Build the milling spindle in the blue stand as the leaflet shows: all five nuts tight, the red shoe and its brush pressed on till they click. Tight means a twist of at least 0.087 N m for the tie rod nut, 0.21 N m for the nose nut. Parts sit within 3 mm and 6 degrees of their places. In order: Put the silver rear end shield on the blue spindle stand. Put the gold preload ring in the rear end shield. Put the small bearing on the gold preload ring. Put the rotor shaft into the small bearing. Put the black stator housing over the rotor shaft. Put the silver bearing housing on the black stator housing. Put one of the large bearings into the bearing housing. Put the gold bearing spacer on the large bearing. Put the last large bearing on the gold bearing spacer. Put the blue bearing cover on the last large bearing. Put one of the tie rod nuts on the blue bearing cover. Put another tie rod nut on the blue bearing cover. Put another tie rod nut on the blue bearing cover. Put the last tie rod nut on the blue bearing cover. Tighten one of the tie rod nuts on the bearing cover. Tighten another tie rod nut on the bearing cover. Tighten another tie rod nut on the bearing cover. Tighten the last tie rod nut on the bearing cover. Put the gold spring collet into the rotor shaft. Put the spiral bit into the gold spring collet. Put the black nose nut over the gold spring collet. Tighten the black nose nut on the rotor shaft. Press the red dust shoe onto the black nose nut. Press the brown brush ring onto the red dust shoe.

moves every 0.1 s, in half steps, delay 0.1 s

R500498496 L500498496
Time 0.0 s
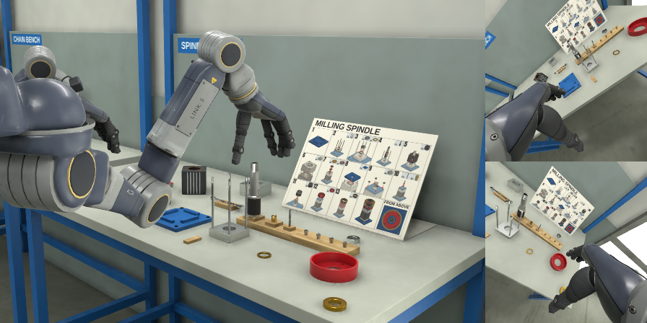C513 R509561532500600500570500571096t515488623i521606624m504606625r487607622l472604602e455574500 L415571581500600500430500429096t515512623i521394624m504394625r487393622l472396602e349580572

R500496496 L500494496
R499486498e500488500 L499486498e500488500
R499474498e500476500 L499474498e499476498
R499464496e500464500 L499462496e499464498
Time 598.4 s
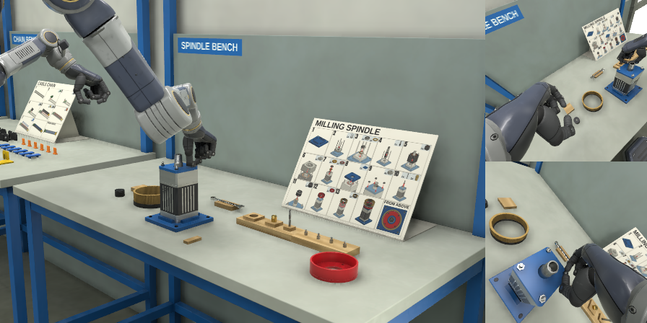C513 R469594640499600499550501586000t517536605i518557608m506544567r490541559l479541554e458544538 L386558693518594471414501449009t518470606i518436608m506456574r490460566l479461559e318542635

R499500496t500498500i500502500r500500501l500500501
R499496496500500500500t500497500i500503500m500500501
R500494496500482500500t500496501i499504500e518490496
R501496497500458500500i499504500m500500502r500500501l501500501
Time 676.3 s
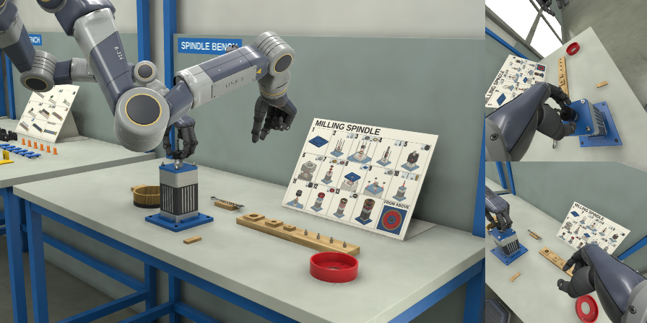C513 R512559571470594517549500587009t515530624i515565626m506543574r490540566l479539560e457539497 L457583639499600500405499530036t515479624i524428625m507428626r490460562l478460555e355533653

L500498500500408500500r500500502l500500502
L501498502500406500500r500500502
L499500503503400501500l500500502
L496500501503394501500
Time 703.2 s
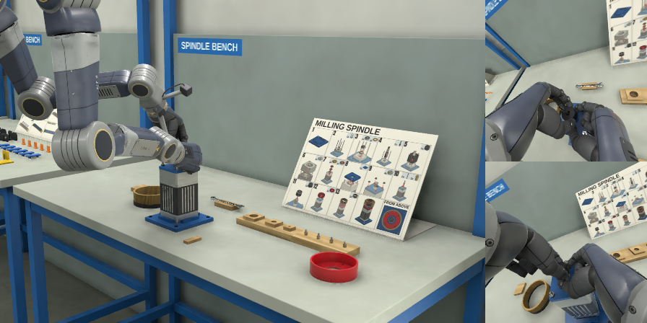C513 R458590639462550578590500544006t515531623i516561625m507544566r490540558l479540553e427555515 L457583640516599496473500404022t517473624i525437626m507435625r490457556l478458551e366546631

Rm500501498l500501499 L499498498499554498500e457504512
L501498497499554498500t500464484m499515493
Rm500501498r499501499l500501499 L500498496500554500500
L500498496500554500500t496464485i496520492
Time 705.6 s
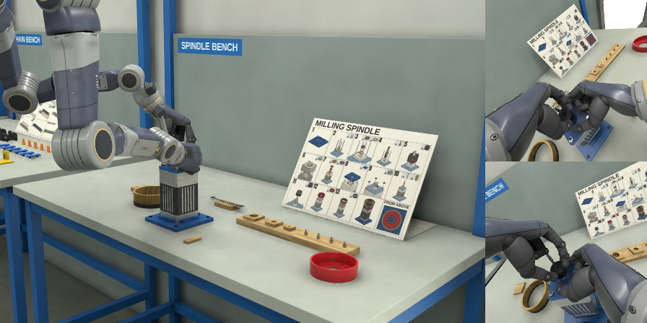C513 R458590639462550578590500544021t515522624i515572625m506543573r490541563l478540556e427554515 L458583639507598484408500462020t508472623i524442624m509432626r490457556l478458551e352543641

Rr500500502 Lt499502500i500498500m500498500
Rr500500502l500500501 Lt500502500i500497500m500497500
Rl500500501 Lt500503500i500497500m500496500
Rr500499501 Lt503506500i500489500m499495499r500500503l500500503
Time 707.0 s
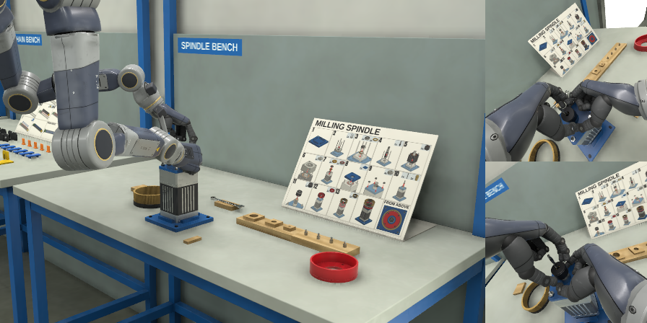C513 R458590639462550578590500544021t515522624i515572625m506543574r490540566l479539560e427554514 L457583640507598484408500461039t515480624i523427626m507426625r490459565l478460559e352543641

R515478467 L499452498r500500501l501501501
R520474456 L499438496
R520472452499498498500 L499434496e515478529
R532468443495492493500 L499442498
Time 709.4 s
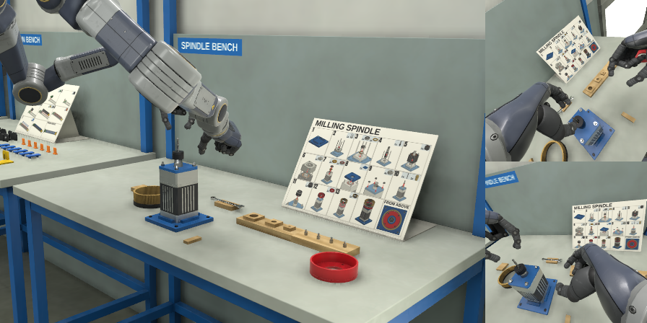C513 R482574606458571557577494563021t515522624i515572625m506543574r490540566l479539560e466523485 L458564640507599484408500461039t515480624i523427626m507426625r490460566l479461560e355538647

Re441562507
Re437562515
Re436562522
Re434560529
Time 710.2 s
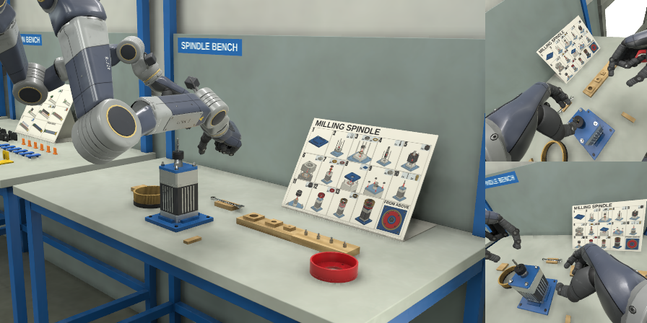C513 R482574606458571557577494563021t515522624i515572625m506543574r490540566l479539560e437548497 L458564640507599484408500461039t515480624i523427626m507426625r490460566l479461560e355538647

Re442534562
Re445530565
Re457520557
R497500499498500501500
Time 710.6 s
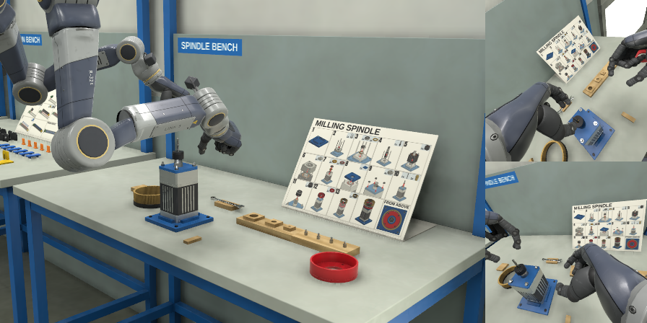C513 R482574606458571557577494563021t515522624i515572625m506543574r490540566l479539560e425554510 L458564640507599484408500461039t515480624i523427626m507426625r490460566l479461560e355538647

hold
hold
hold
hold
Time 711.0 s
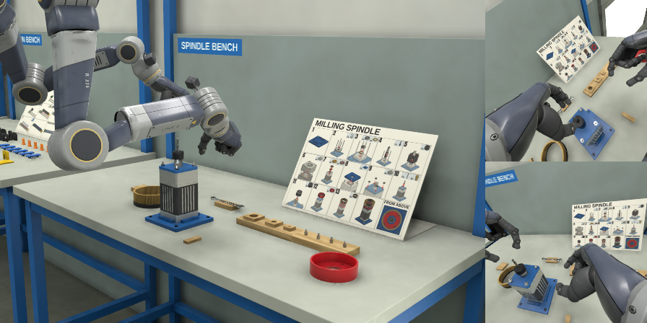C513 R482574606458571557577495563021t515522624i515572625m506543574r490540566l479539560e425554510 L458564640507599484408500461039t515480624i523427626m507426625r490460566l479461560e355538647

R524484467493492492500
R551470436484482485500
R564462425480478482500
R564464427482478481500
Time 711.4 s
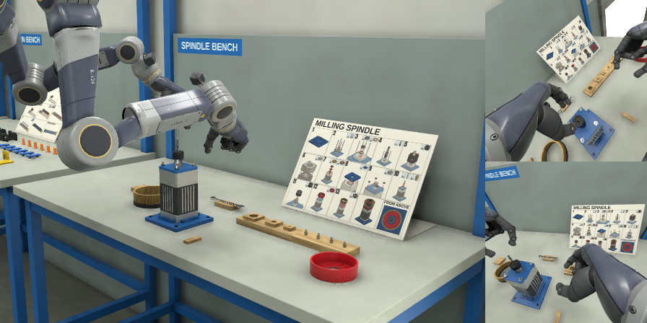C513 R489570597459578547571495570021t515522624i515572625m506543574r490540566l479539560e439549501 L457564640507598484408500461039t515480624i523427626m507426625r490460566l479461560e355538647

R563462427482478481500
R559462429480478482500e576444457
R554466433483478483500e567444462
R550470439484480485500
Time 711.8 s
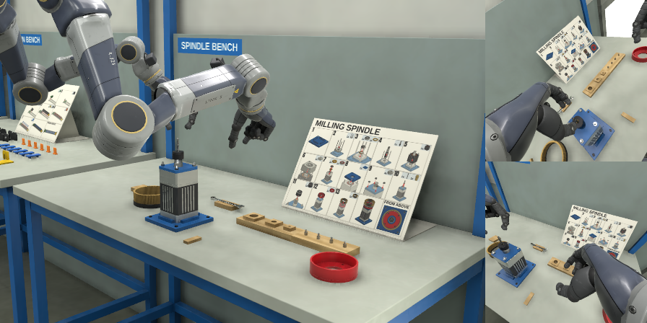C513 R504563581465589529558497582021t515522624i515572625m506543574r490540566l479539560e455537492 L458564640507599484408500461039t515480624i523427626m507426625r490460566l479461560e355538647

R539476451486484486500
R527482464490490491500
R512490481
R502496495499498498500
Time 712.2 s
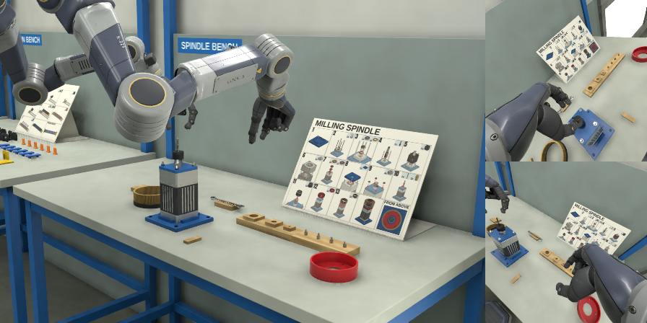C513 R512559571470594517549500587021t515522624i515572625m506543574r490540566l479539560e460532489 L458564640507599484408500461039t515480624i523427626m507426625r490460566l479461560e355538647

hold
hold
hold
R496498500
Rt500499501i500503500m500501501
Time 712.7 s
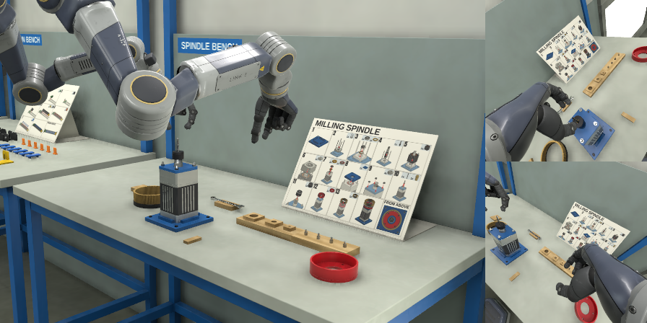C513 R512558570470594517548500588021t515522624i515572625m506543574r490540566l479539560e460532489 L458564640507599484408500461039t515480624i523427626m507426625r490460566l479461560e355538647

Rt500485502i500518499m499503511r500500506l500500501
Rt500464497i501535494m498527535r498508527l500500515
Rt500451487i503547486m498565539r494544548l497520540
Rt500458482i505539484m499579522r493580535l492562539
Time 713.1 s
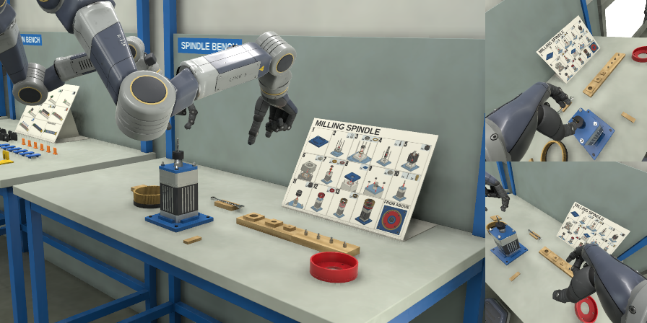C513 R512558570470594517548500588082t515490623i516606620m504567609r488548595l479539578e460532489 L458564640507599484408500461039t515480624i523427626m507426625r490460566l479461560e355538647

Rt499475485i503522488m500558501r496576513l489584509
Rt500490491i503510493m500526493r501550492l492566485
Rt500496496i502504497m500511495r505516493l498530480
Rr504509495l501508491
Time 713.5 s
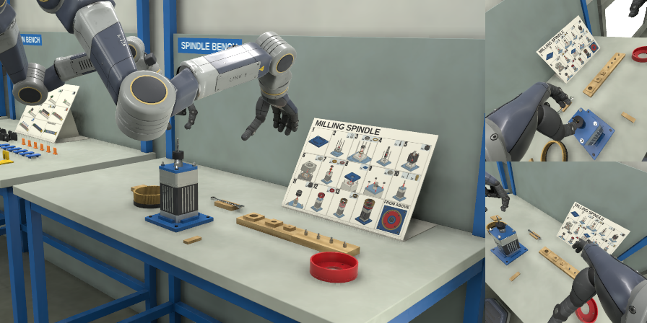C513 R512558570470594517548500588096t515464607i520629607m504626610r485626608l468622587e460532489 L458564640507599484408500461039t515480624i523427626m507426625r490460566l479461560e355538647

R503510497497506499500t500507506i501492507m500494506r503494506l503496505 L486498507
R516528492495514498500t500512510i500488510m500489510r500491508l503493507 L467496521497498499500
R529550487493522494500i500488509m500489509r500490508l502491509 L446494537496498500500
R540566481491528493500t500505504i500498501m500500499r500496503l501496504e487514505 L428492553495496498500e436512490
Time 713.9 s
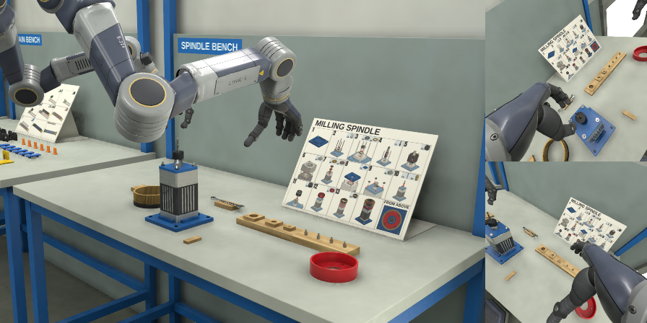C513 R517565569473595517557501582096t515474615i521619616m504620618r487619614l472617592e458534490 L452563644507598483408500460039t515480624i523427626m507426625r490460566l479461560e349540646

R547576478488534492500t500509504i500495502m500498499r500499501l500498502e488514507 L417494559495496498500e430512484
R551578477488536492500t500498498i500499501m500499501e490516514 L414494560495496498500e434512478
R552580478488536492500t500498498m500497503e492518520 L414494560495496498500e440510476
R554582478488536490500t500498499e496516523 L414492562495496498500e447506477
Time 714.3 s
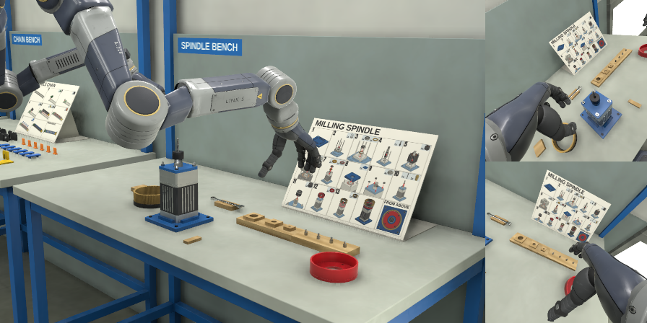C513 R528582564482597514576504565096t515476616i521617617m504618618r487618615l472615594e456537492 L434562657511597479410501457039t515480624i523427626m507426625r490460566l479461560e334543641

R554582478488536490500t500508503i500495502m500498500e501514525 L416492561495496498500e452502480
R552582478488536490500t500501501i500499500m500500501 L414494562495496498500e457498482
R552582478488536492500i500501500 L414494562494496500500e461496487
R554580478488536490500i500503499m500501500 L414492562496494500500e465492492
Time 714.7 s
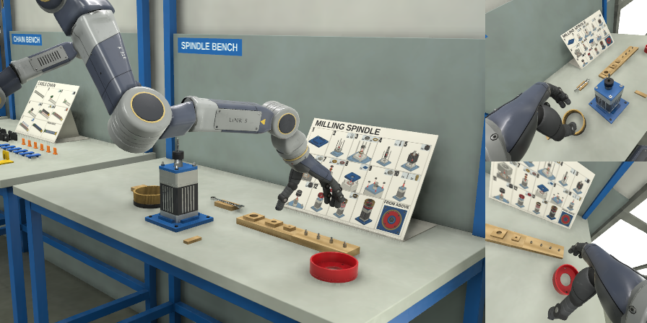C513 R540601559491599509591505542096t515478617i521615618m504618619r487618615l472615594e458539498 L416561671513596476411500454039t515480624i523427626m507426625r490460566l479461560e324543636

R552578480488534490500 L414492562495494498500e466490496
R549576482490532491500 L414494562495496498500e468488501
R543562484493528492500 L417494559495496498500e472486506
R532546488493522492500 L422494555495496498500e476484509
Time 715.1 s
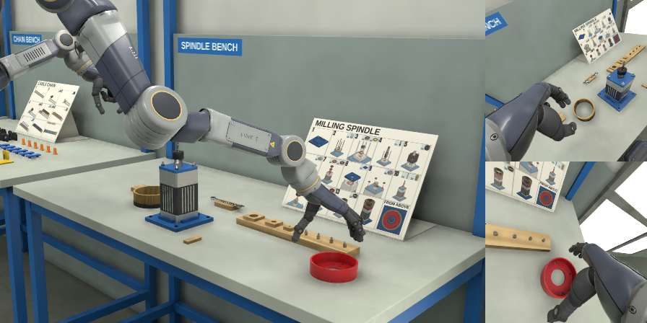C513 R551617555497600503598502519096t515477617i521617618m504618618r487618615l472615594e464539509 L398559684516595473413500451039t515480624i523427626m507426625r490460566l479461560e317541635

R520526490493514494500 L434494546496496500500
R507510495 L449494534497498499500
L467496519
L485498506
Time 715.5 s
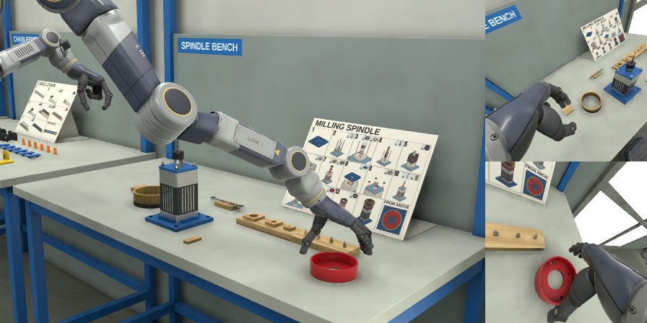C513 R554621553500600500599500513096t515477617i521617618m504618618r487618615l472615594e466539513 L387558692518594471414501449039t515480624i523427626m507426625r490460566l479461560e314539636

hold
hold
hold
hold
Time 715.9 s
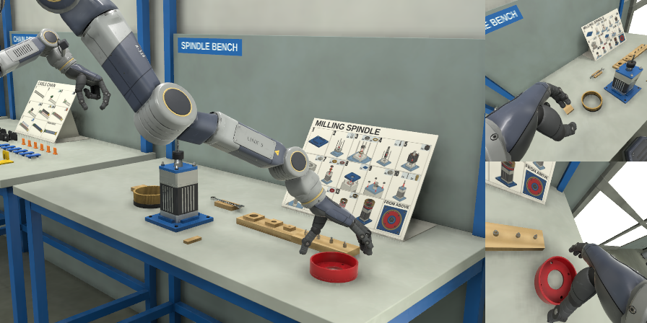C513 R554621553500600500599500513096t515477617i521617618m504618618r487618615l472615594e466539513 L387558693517594471414500449039t515480624i523427626m507426625r490460566l479461560e314539637

R497516499502502499500
R497534499
R498536501
R500526500
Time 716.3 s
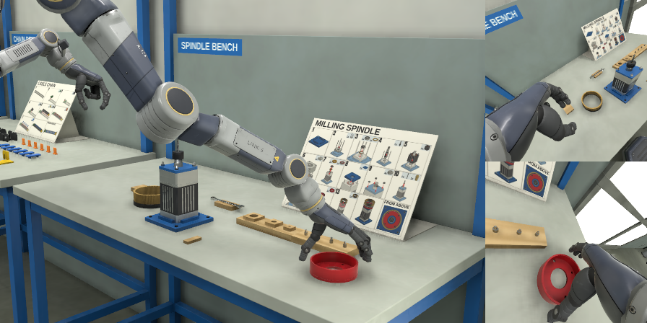C513 R554626554500600500599500512096t515477617i521617618m504618618r487618615l472615594e467539515 L386558693517594471414500449039t515480624i523427626m507426625r490460566l479461560e314539637

R499514498
hold
hold
Rt500503502i500495503m500496503r500496503l500496503
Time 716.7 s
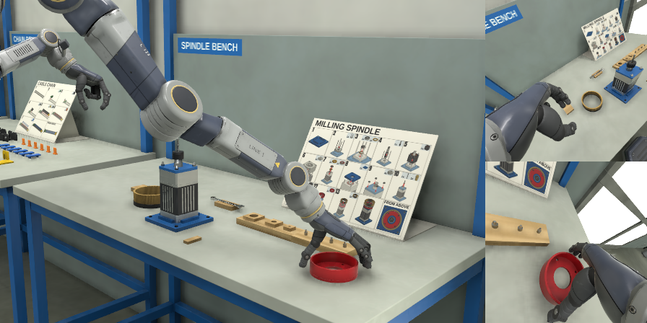C513 R554629554500600501599500512096t515477617i521617618m504618618r487618615l472615594e468538518 L387558693517594471414500449039t515480624i523427626m507426625r490460566l479461560e314539637

Rt500505503m500495503r500495503l500496504
Ri500495503m500495503r500495503l500496504
Ri500495503m500495503r500494503l500495504
Ri500495503m500495503r500495503
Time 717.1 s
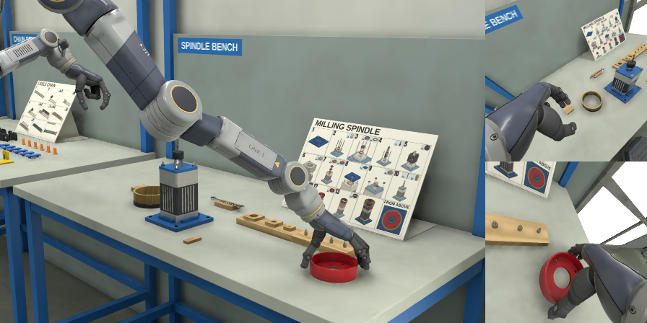C513 R554629554500600500599500512096t515481620i521611621m504612622r487612619l472610599e468538518 L387558693517594471414500449039t515480624i523427626m507426625r490460566l479461560e314539637

R497498499t500501501i500495503m500495503r500495503l500493505
Rt500505502i500495502m500495502r500496502l500494504 L497498499
Rt500505503i500499500m500495501r500495501
Rt500503502m500495501r500495500
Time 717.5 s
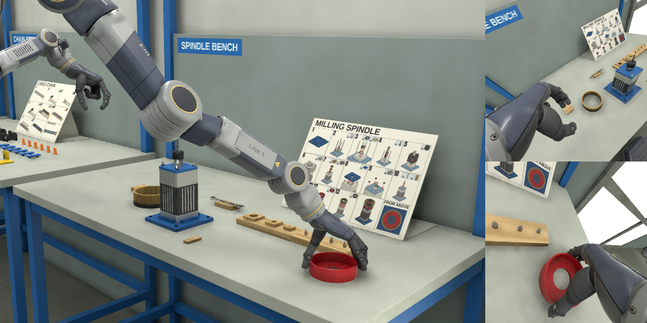C513 R554629554500600501599499512096t515483621i521607624m504607625r487607621l472602603e468538518 L387558693517594471414500449039t515480624i523427626m507426625r490460566l479461560e314539637

Rt500500499m500494500r500495500l500496502
Rt501508503i500498501m500498501l500499500
Rt501523506i500491503m500495501l500501500
R499500498500500500500t501537507i499485504m500492501
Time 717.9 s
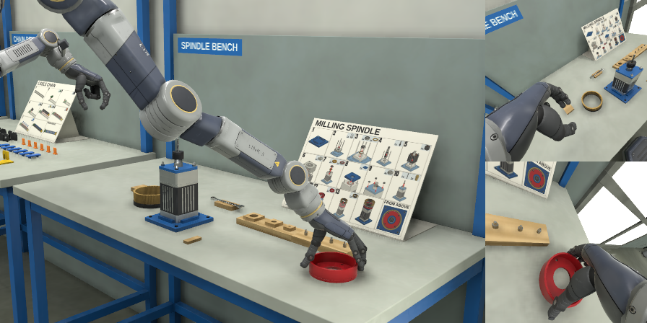C513 R554628554500600500599500512096t515484621i521607623m504605625r487602621l472598606e468538518 L386558693517594471414500449039t515480624i523427626m507426625r490460566l479461560e314539637

Rt501538505i499482504m500489501r500494501
Rt500535504i499481504m500487501r500492501
Rm501486501
Rt499533504r501492501
hold
R497488499
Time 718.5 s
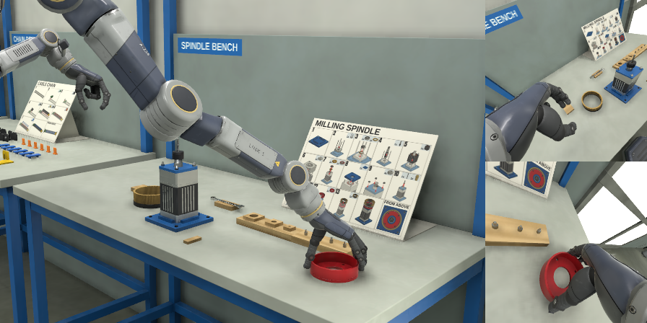C513 R554628554500600500599500512096t516487623i521606624m504605625r487602621l472600604e468538518 L386558693517594471414500449039t515480624i523427626m507426625r490460566l479461560e314539637

R497474499
R499460498
R497456497
R497460497t498534504i499483504
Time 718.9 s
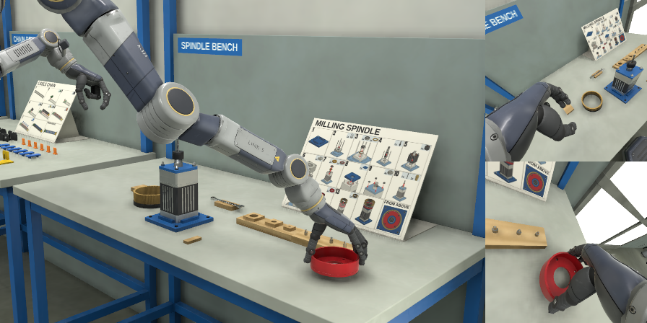C513 R554622554500600500599500512096t515487623i521605624m504605625r487602621l472600604e465539513 L387558693517594471414500449039t515480624i523427626m507426625r490460566l479461560e314539637

R497470499
R500482500
hold
hold
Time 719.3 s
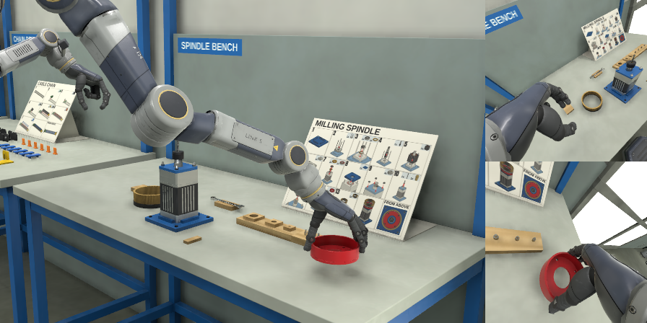C513 R554617553500600500599500512096t515487623i521606624m504605625r487602621l472600604e465539511 L386558693517594471414500449039t515480624i523427626m507426625r490460566l479461560e314539637

hold
R480486514500498500500
R461474532500494500500e480510486
R444466544500490500500t498533504r502492501
